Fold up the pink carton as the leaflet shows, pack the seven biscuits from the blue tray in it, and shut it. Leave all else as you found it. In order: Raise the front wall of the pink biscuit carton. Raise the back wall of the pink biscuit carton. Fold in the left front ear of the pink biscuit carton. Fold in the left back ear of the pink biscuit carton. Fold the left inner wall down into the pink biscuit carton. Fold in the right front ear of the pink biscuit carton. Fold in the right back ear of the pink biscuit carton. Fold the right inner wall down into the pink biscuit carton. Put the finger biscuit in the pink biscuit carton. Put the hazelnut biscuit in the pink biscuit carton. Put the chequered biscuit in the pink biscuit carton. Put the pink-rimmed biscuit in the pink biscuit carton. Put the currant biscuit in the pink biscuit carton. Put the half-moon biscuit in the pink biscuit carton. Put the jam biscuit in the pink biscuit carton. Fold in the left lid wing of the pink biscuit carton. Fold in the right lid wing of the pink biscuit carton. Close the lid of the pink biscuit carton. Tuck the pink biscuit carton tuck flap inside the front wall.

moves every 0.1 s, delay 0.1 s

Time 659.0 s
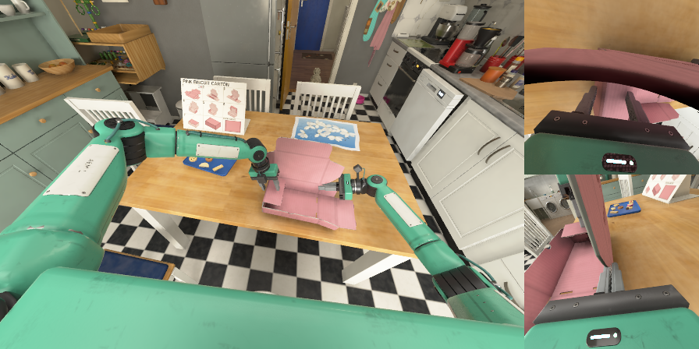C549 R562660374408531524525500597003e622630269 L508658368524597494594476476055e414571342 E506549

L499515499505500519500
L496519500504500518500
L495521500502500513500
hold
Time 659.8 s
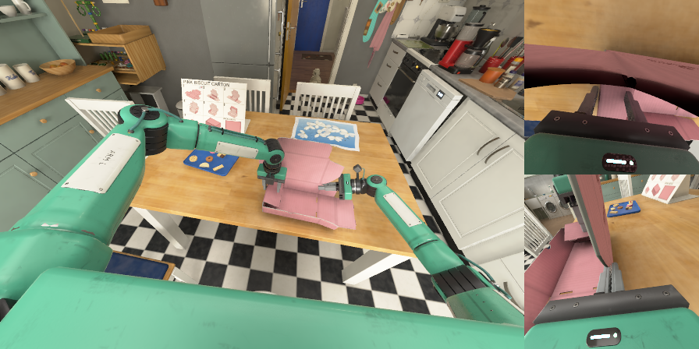C549 R562660375408531525526500597003e621630270 L509659369503600499597497474049e426567346 E506549

hold
hold
hold
L493528499501499504494
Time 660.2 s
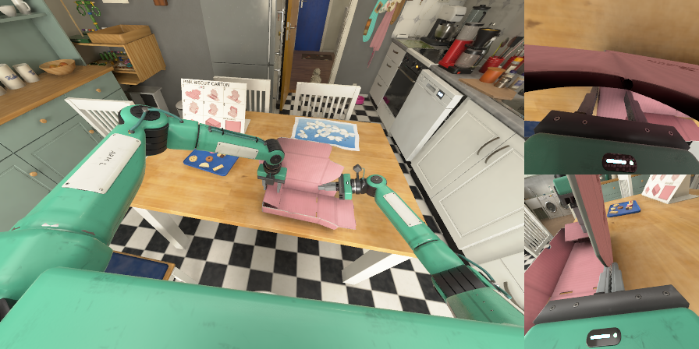C549 R562660375408531524526500597003e621630270 L509659369503600499597497475050e426567345 E506549

L490536499501498504474
L485536499
L482535500500499505461
L482534500
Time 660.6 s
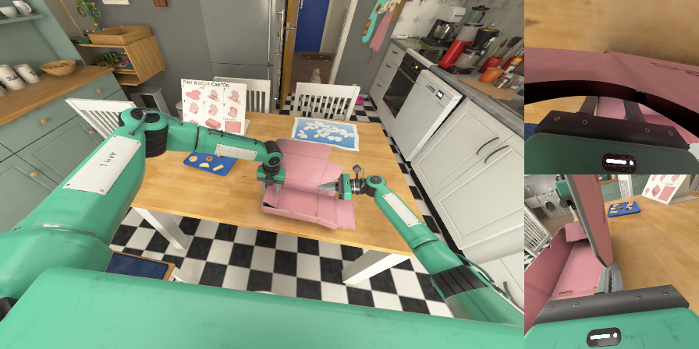C548 R561660376408531525526499597003e621631271 L508661370505600500597495476046e424569346 E506549

L483533500
hold
hold
hold
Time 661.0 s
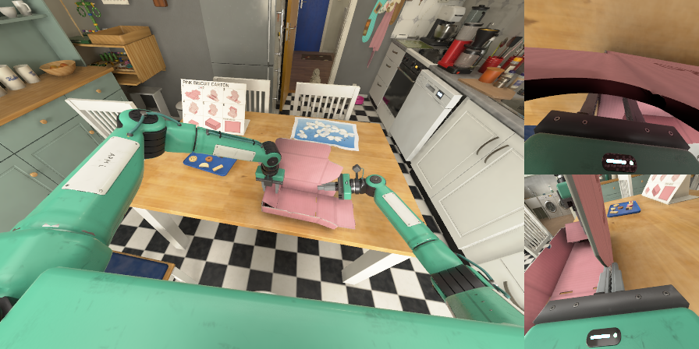C548 R561660376408531525526499597003e620631271 L507662370506600500597494476044e423569346 E506549

hold
hold
hold
hold
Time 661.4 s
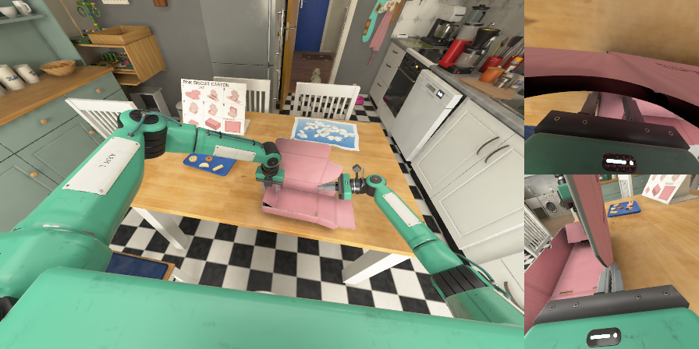C548 R561660376408531524525499597003e620631271 L507662370505600500597495476042e423569346 E506549

L484530500
L484531500
hold
hold
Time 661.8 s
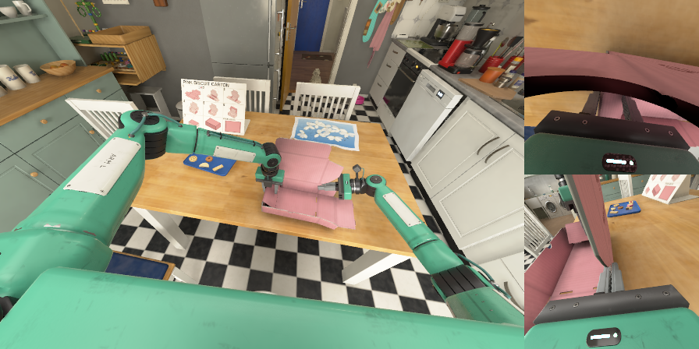C548 R561660376408531524526499597003e621631271 L507663370505600500597495476039e423570346 E506549

hold
hold
hold
hold
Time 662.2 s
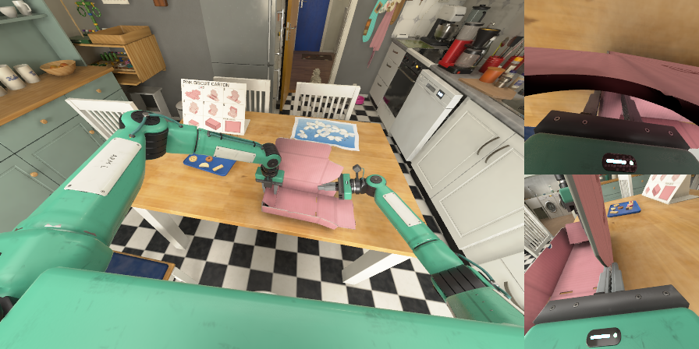C549 R561660375408531524525499597003e621630271 L507664370504600500597496476037e424570346 E506549

hold
hold
hold
hold
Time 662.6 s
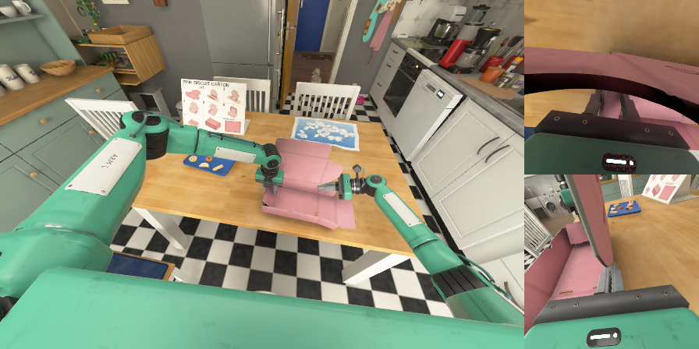C549 R561660375408531524525500597003e621630271 L506664370504600500597496476034e424570345 E506549

hold
hold
hold
hold
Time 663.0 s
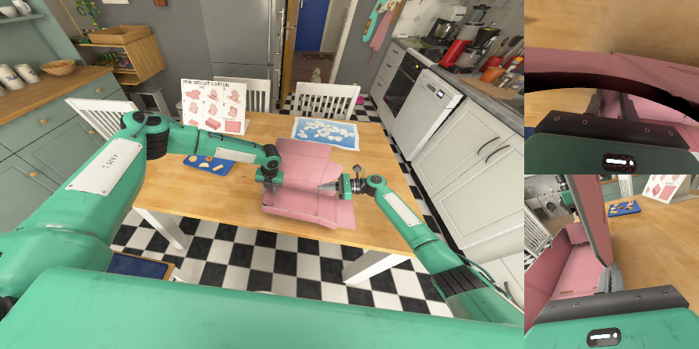C549 R561660375408531524525500597003e621630270 L506665370503600500597497476031e424570345 E506549

hold
hold
hold
hold
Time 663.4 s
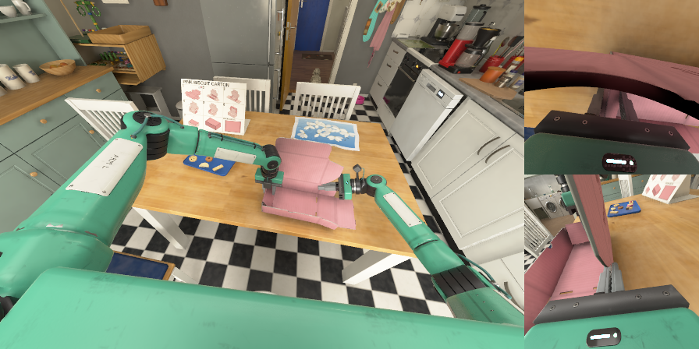C549 R561660375408531524525500597003e621630270 L506665370503600500597498476028e424570345 E506549

hold
hold
hold
hold
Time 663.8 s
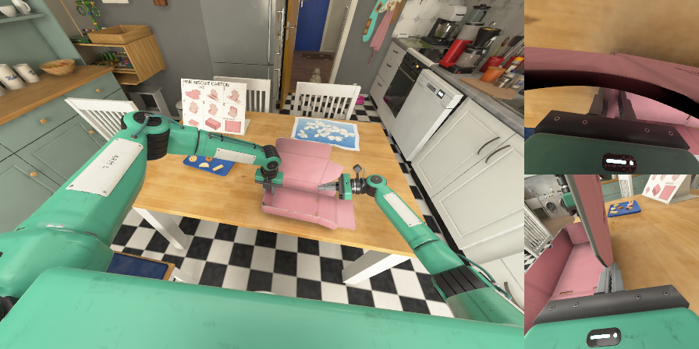C549 R561660375408531524525500597003e621630270 L505666370502600501597498476024e424570345 E506549

L492517498
hold
hold
hold
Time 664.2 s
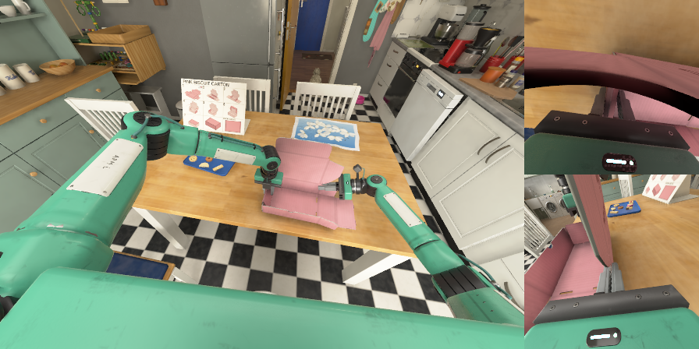C549 R561660375408531524525500597003e621630270 L505666370502600501597498476021e425571345 E506549

hold
hold
hold
hold
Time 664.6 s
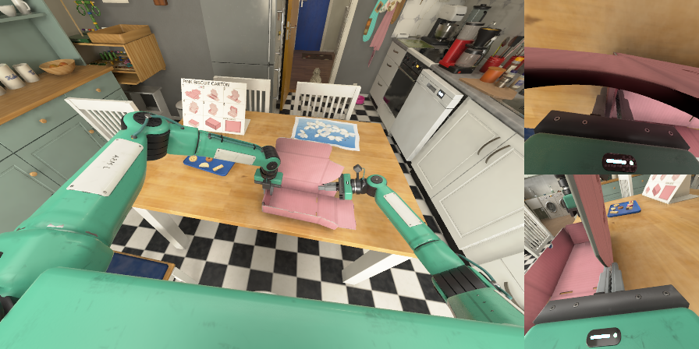C549 R562660375408531524525500597003e621630270 L505667370502600501597499476017e425571345 E506549

hold
hold
hold
hold
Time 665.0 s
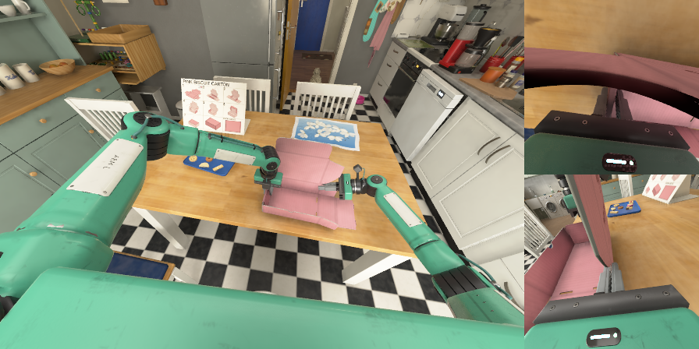C549 R562660375408531524525500597003e621630270 L505667370501600501597499476015e425571345 E506549

hold
hold
hold
hold
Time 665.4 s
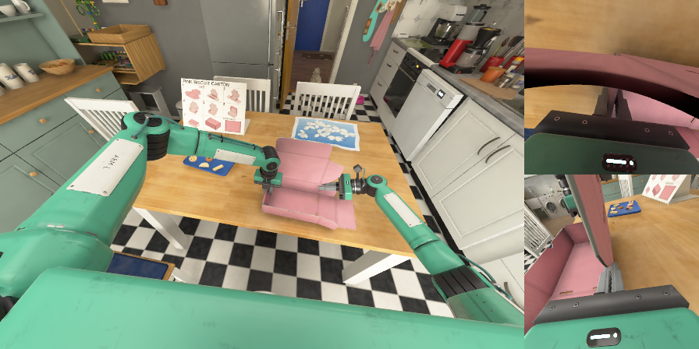C549 R562660375408531524525500597003e621630270 L504667370501600501597499476013e425571345 E506549

hold
hold
hold
L498510497499500501490
